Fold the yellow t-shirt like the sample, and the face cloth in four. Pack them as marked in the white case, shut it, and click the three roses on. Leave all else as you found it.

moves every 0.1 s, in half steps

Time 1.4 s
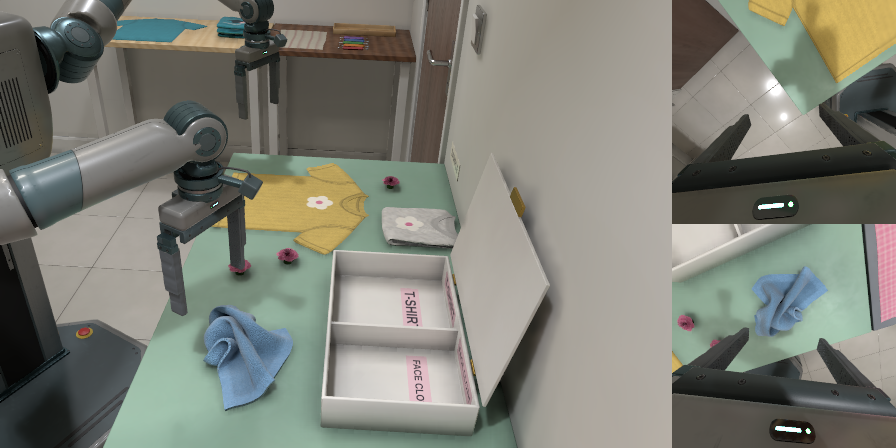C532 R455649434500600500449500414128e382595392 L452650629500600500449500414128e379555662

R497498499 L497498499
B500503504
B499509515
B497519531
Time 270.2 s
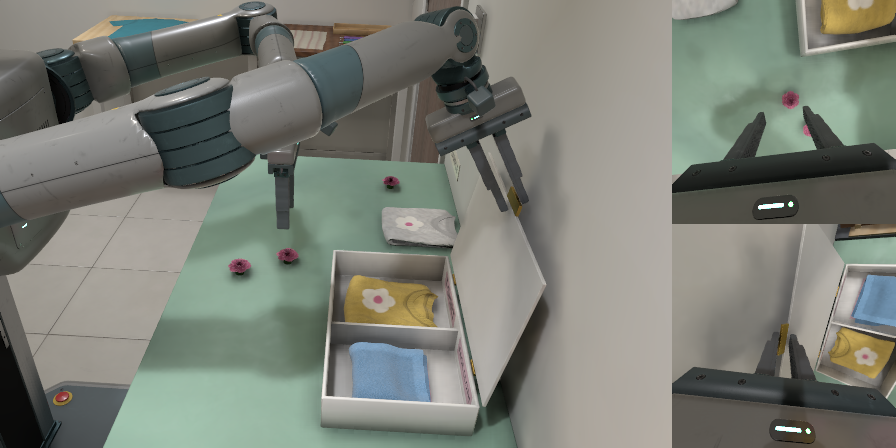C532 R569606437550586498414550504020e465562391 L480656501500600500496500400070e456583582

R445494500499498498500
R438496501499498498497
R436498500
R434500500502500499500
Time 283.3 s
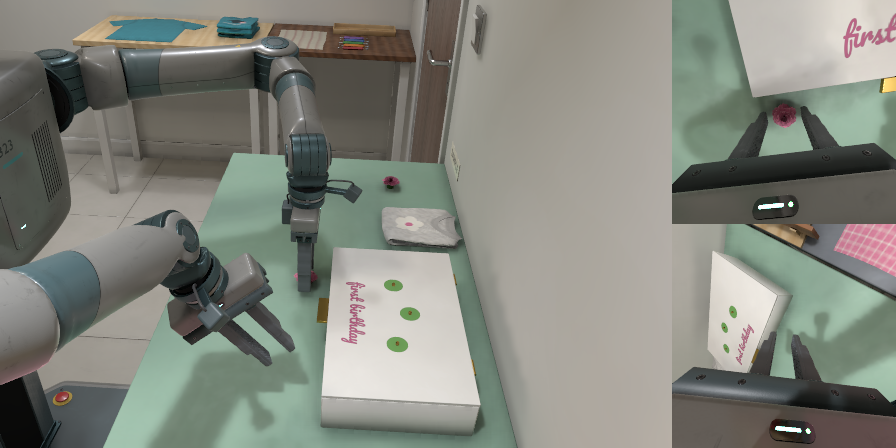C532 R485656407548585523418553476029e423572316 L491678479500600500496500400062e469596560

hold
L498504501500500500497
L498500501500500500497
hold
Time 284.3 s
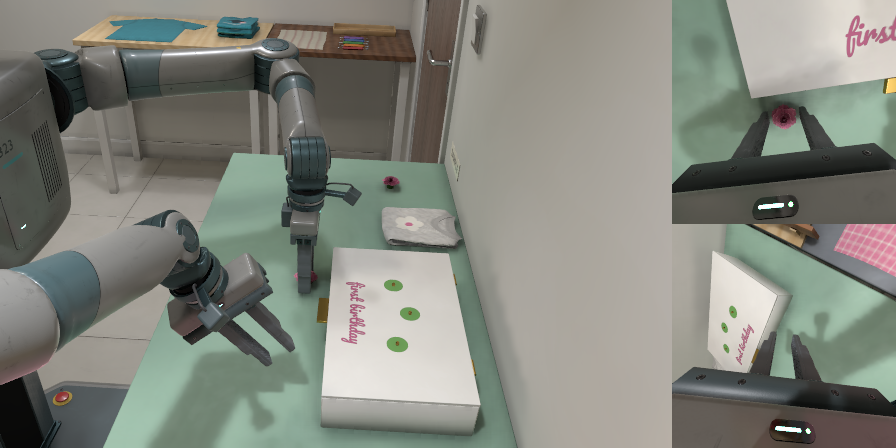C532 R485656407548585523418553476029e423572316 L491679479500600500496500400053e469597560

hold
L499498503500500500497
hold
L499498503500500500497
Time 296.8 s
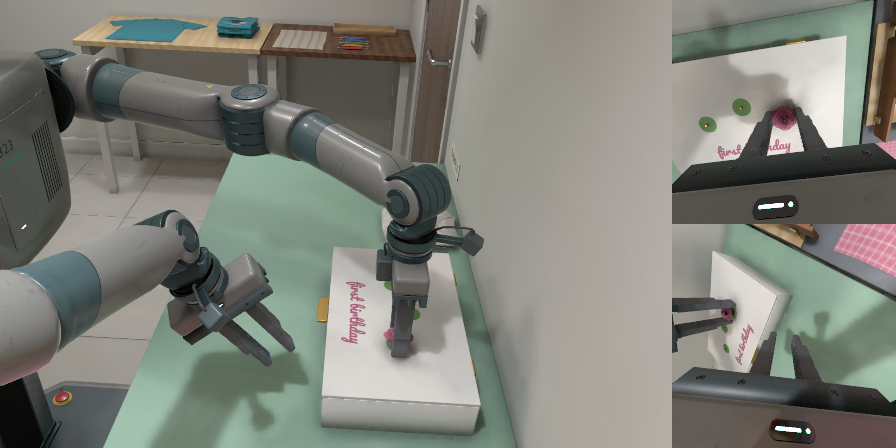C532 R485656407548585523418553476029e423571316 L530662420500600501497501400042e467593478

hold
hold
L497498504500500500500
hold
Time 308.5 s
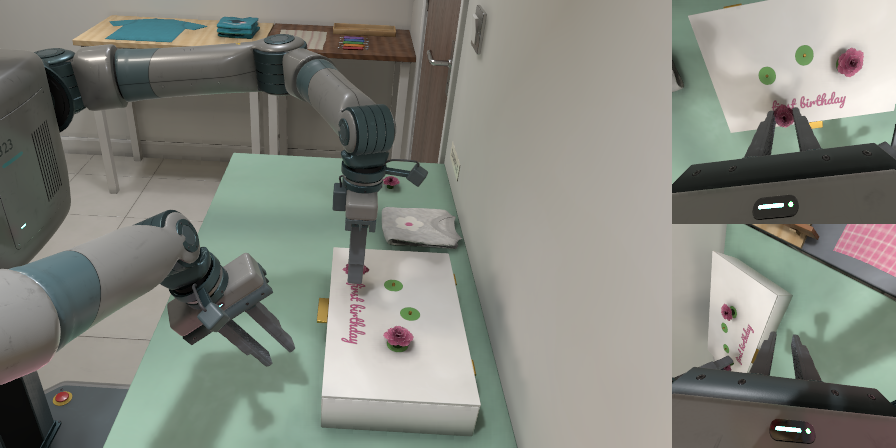C532 R485656407548585523418553476029e423571316 L515654452499600500496500400032e475586529

L595500444
L593500445
L587506450
L579514456
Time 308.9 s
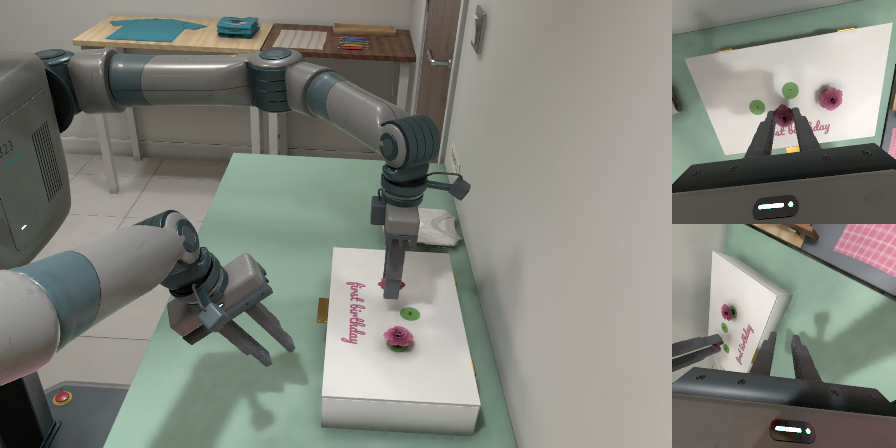C532 R485656406548585523418553476029e423572316 L530654443499600500496500400032e475587510

L560522467
L543528478
L523522489
L509514496
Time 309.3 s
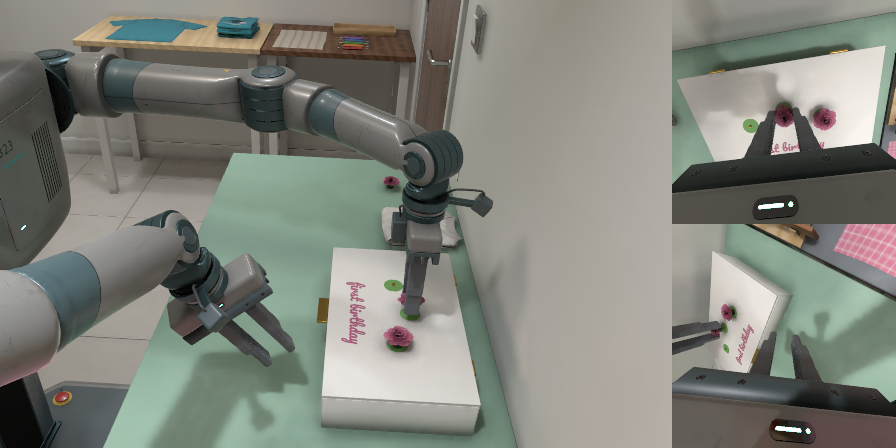C532 R485656406548585523418553476029e423572316 L537658438500600500496500400032e473591496

hold
hold
hold
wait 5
L495498504
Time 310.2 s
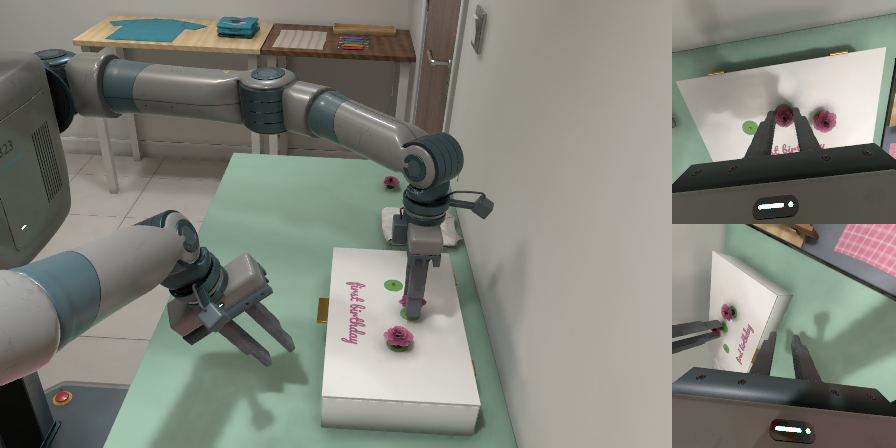C532 R485656407548585523418553476029e423572316 L537658438500600500496500400032e473591495

hold
L495500504
L495502504
L495504504
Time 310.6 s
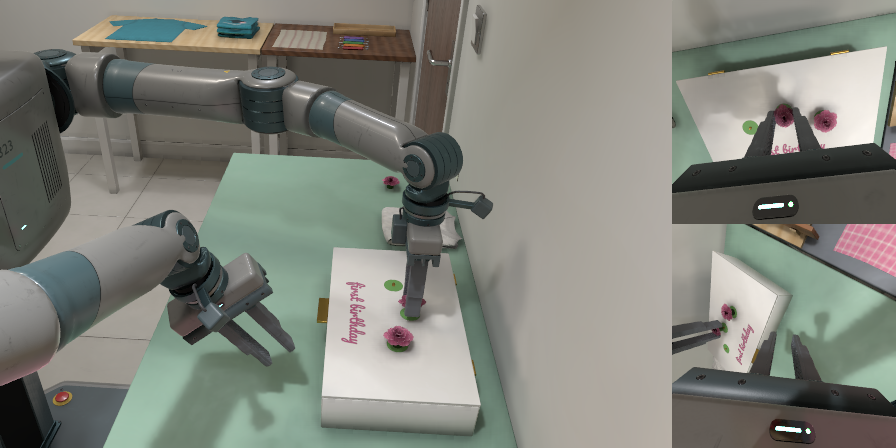C532 R485656407548585523418553476029e423572316 L537659438500600500496500400032e473592496

L497506504
L497506504
L496506502
L496506502
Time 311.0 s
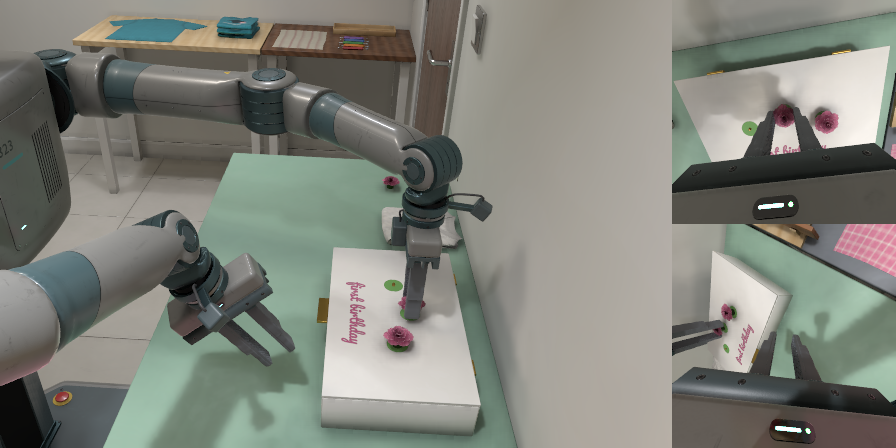C532 R485656407548585523418553476029e423572316 L537660439500600500496500400035e473592496

L496506502500500500508
L497504504500500500508
L496502502500500500508
L496502502500500500508
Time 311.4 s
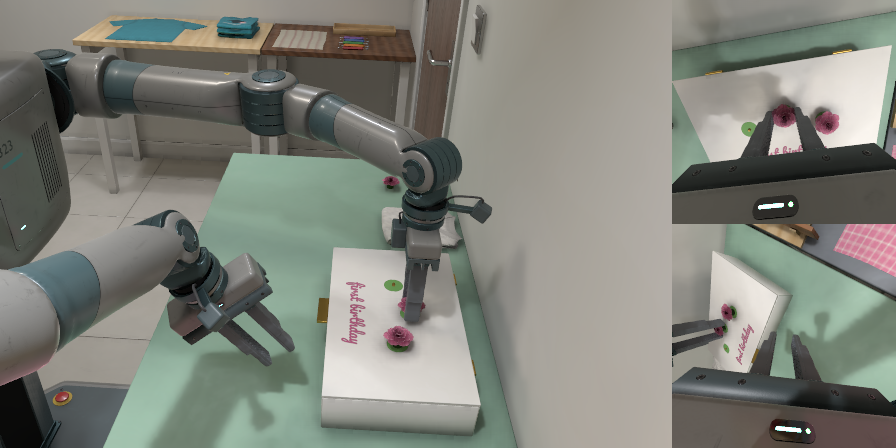C532 R485656407548585523418553476029e423572316 L537661439500600500496500400039e473593496

L496502502500500500508
hold
L496502502499500498508
hold
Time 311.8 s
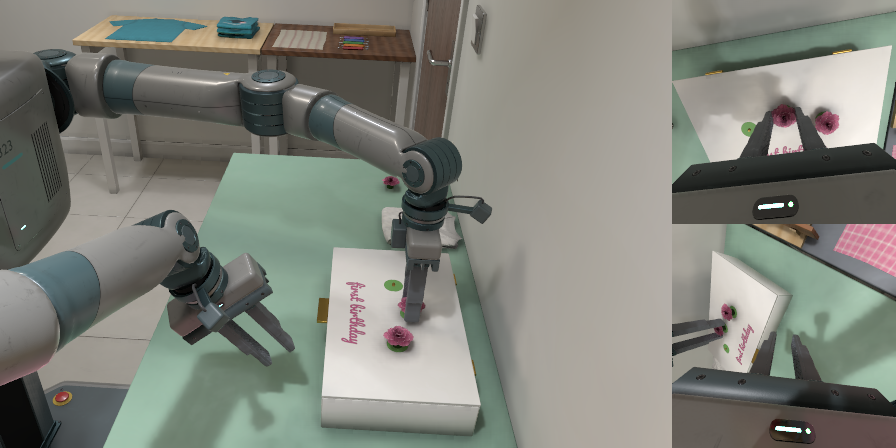C532 R485656407548585523418553476029e423572316 L537661439500600500496500400041e473593496

hold
L496502502500500500508
L497504504
L496508502
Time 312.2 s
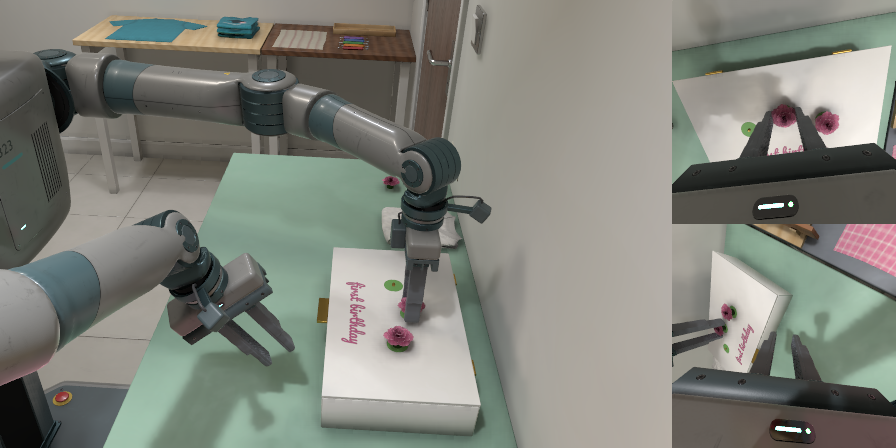C532 R485656407548585523418553476029e423572316 L537661438501600500496500400041e473593496

hold
L496508502
L496510502
hold
hold
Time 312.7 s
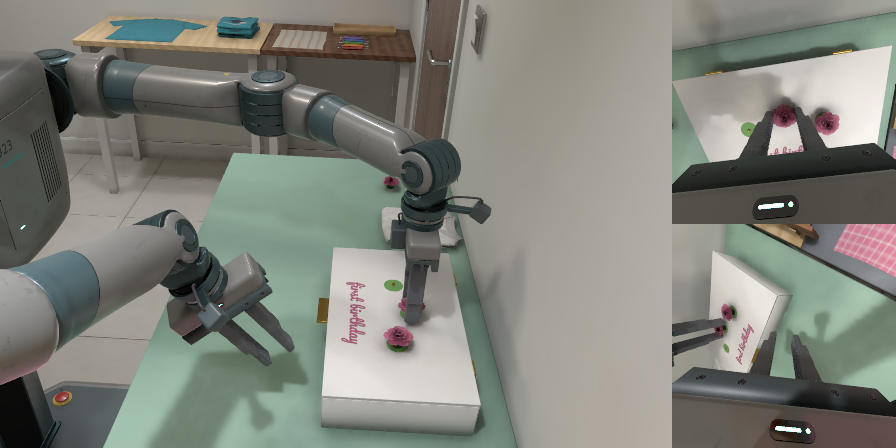C532 R484656407548585523418553476029e423572316 L537661438501600500496500400041e473593496

L495512503
hold
hold
L495510504498500501508
hold
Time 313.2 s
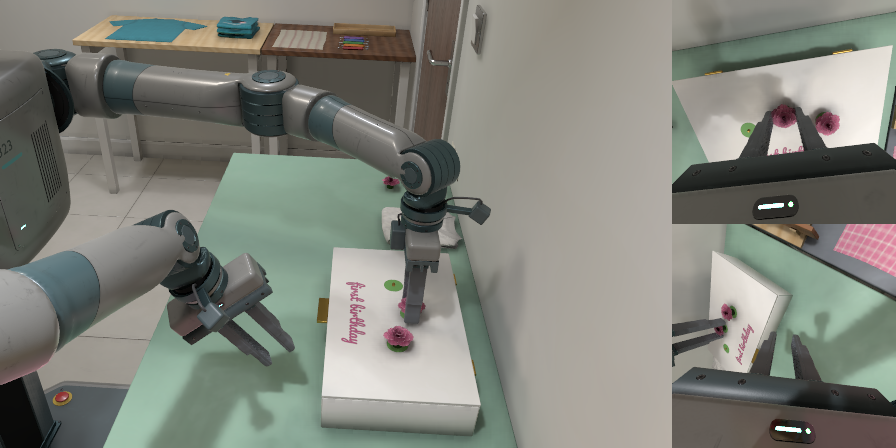C532 R484656407548585523418553476029e423572316 L537661438501600500496500400042e473593496

L497510504
hold
hold
hold
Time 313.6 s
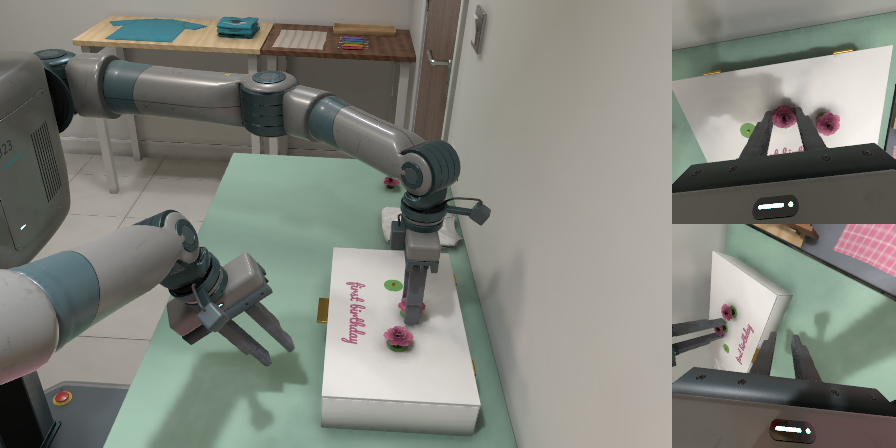C532 R484656407548585523418553476029e423572316 L537662438501600499496499400042e473594497

hold
hold
L497504504
L497502504
L497498504
L497496504
L497494504
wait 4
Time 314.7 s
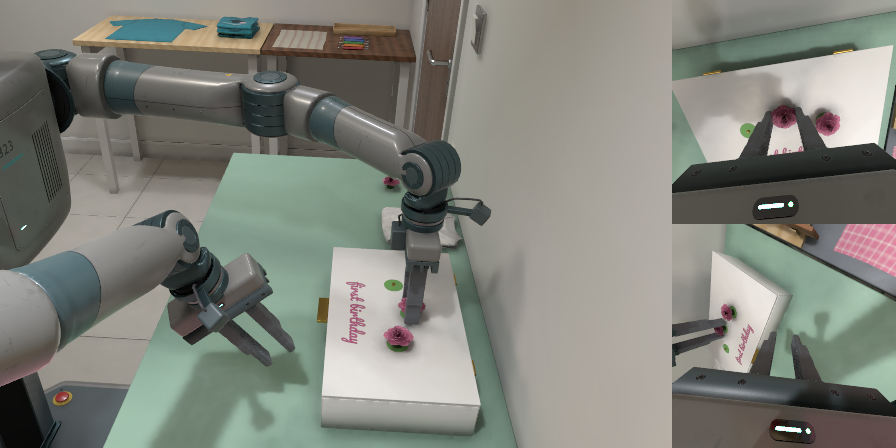C532 R485656407548585523418553476029e423572316 L537662438500600499496499400042e473593497

hold
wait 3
L495498503
L495498503500500500518
hold
